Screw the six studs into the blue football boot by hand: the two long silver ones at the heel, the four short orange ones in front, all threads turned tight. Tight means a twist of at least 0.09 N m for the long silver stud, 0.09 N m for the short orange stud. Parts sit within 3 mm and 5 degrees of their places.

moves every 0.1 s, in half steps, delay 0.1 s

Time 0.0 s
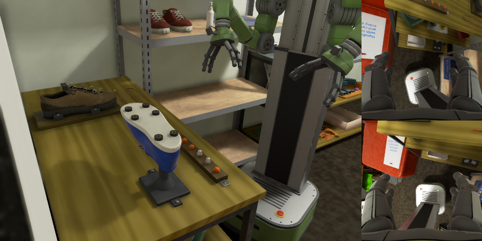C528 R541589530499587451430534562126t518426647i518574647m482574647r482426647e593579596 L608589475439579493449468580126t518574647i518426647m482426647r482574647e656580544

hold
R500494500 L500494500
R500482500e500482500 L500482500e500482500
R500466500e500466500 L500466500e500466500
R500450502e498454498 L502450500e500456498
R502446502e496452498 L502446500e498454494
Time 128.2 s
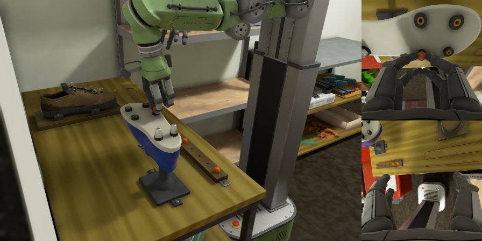C528 R492569542482587454455534583126t518426647i518574647m482574647r482426647e562561585 L488588435515599508453500588011t518513647i518486646m482495643r482506643e546524468

hold
Lt500489495i500517493m500509496r500491496
L500496502498496500500t500496499i500506498m500503499r500497499
L500494502498486500500t500501500i500499500m500499500r500501500
L500494504500472500500t500501500i500499500m500499500r500501500
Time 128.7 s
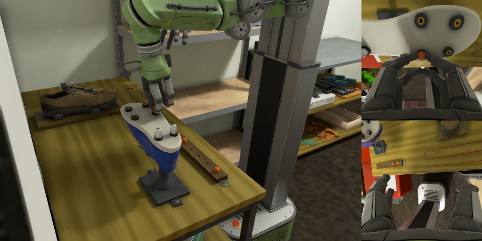C528 R492569542483587454455534583126t518426647i518574647m482574647r482426647e562561585 L488588436515599508450500586014t518514647i518484647m482494644r482507643e546524468

L496492506500438502500t500502500i500499500m500498500r500502500
L493492510500404502500i500498500m500498500r500502500
L492494508502388500500t500504499i500496499m500494500r500505500
L492498506502384500500i500496500m500492502r500507502
L488498505502384500500m500491503r500508503
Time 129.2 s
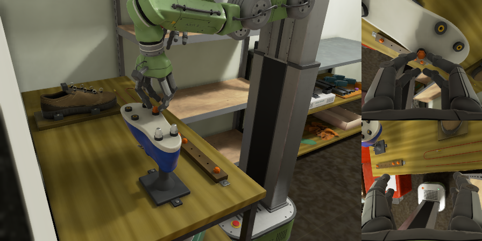C528 R492569542483587454455534583126t518426647i518574647m482574647r482426647e562561585 L485586437504598517403500524022t518519646i518480646m482488644r482512644e548530467

L488498503500384500500t500501500i500500501r500506502
L488498499500384500500i500501500m500496501r500504501
L490500497500384502500
L490498493500384502500m500498500
L493500490502384500500r500501501
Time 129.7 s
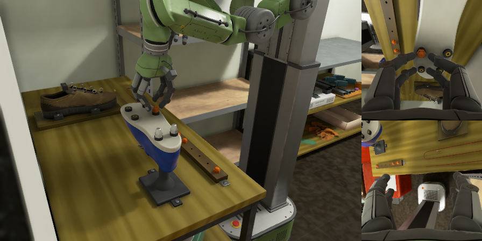C528 R492569542483587454455534583126t518426647i518574647m482574647r482426647e562561585 L481586437489598513423499437023t518520646i518480647m482482646r482518646e552538469

L493498488502384500500
L497498488500384502500
L499498486500384502500
L503500488500384500500
L505498490502384500500
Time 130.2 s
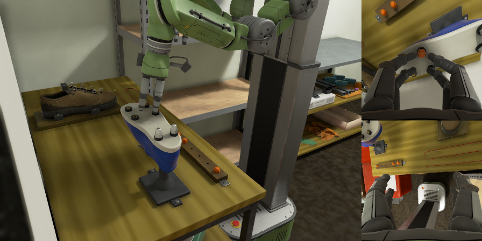C528 R492569542483587454455534583126t518426647i518574647m482574647r482426647e562561585 L480586433482598497515500401023t518520646i518480647m482480646r482519647e555545472

L507498490502384500500
L511498489500384502500
L514500491500384500500
L516500495500384500500
L514498497500384500500
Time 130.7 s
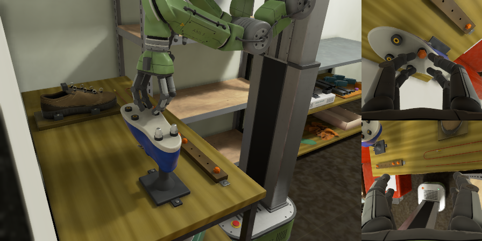C528 R492569542482587454455534583126t518426647i518574647m482574647r482426647e562561585 L482586429493598484593500463023t518520646i518480647m482480646r482519647e553547474

L516500501500384500500
L516500503500384500500
L516502505500384502500
L515504509500388502500
L513504509502404500500
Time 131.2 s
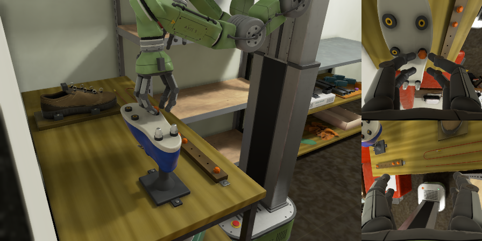C528 R492569542483587454455534583126t518426647i518574647m482574647r482426647e562561585 L486587430510598486579500561023t518520646i518480647m482480646r482519647e547545472

L508504508502424500500
L504502504500456500500
hold
hold
hold
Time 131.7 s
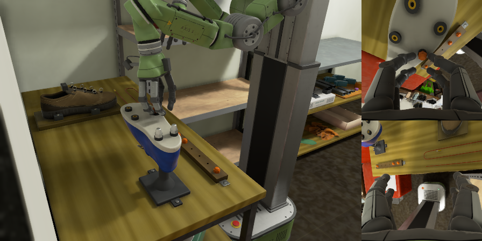C528 R492569542483587454455534583126t518426647i518574647m482574647r482426647e562561585 L488588431516598492544500590023t518520646i518480647m482480646r482519647e545544470

L502498502t500496500i500505500m500504500r500494500
L502498502500504502500
L502498502500510502500t500496500i500505500m500504500r500494499
L502498500500516500500t500496500i500505500m500504500r500495499
L500498498500532500500t500495500i500501500m500504500
L498500496500552500500t500501500m500504500r500498500
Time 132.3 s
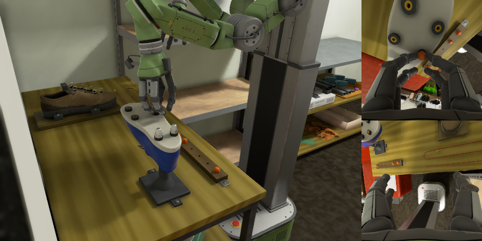C528 R492569542483587454455534583126t518426647i518574647m482574647r482426647e562561585 L488588431515599491550500587015t518515647i518485647m482485646r482513646e546544471

L496500494498576500500t500492497i500513495m500510496r500490496
L492500492498596500500t500484493i500525488m500520490r500479490
L490498495500606500500t500477488i500533481m500527484r500472483
L490498497500608500500i500532482m500523486r500477485
L488498499498608500500t500477488i500532482m500523486r500477485
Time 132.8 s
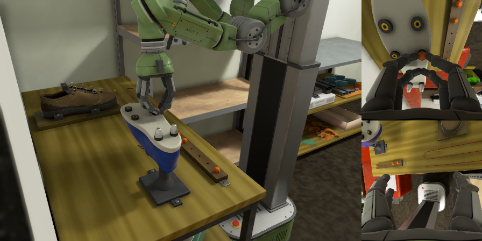C528 R492569542483587454455534583126t518426647i518574647m482574647r482426647e562561585 L485588430504599484597500525011t518514646i518487646m482494643r482504643e550547473

L488496503498608500500r500477486
L488496505498608500500
L488498507500608500500
L490496509500608500500
L491496511498608500500
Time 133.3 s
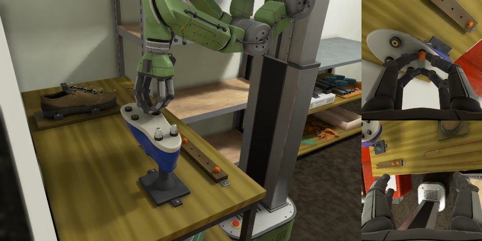C528 R492569542483587454455534583126t518426647i518574647m482574647r482426647e562561585 L482588430490598486581500441011t519513646i518487646m482494643r482504643e554548474

L493498512498608500500
L497496514500608500500
L499498514500608500500
L501498514498608500500
L503496514498610500500
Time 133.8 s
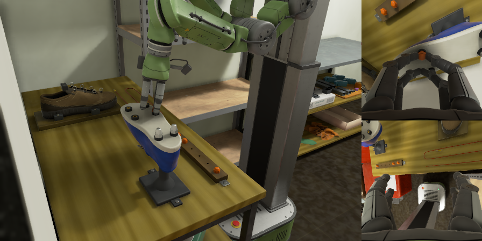C528 R492569542482587454455534583126t518426647i518574647m482574647r482426647e562561585 L480588433482598501498500400011t519513646i518487646m482494643r482504643e555547472

L505498514498610500500
L509498512500608500500
L511498511500608498500
L511498509498610498500
L512498507498610500500
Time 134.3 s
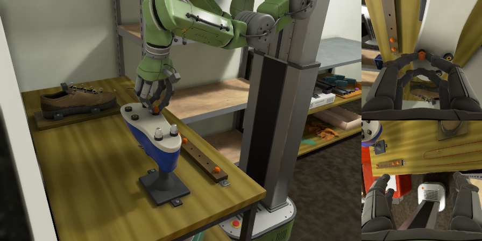C528 R492569542482587455455534583126t518426647i518574647m482574647r482426647e562561585 L482588437490598515416500445011t519513646i518487646m482494643r482504643e552541468

L514498503498610500500
L512498501500604500500
L510498499500586500500
L508498500498562500500
L504498500498534500500
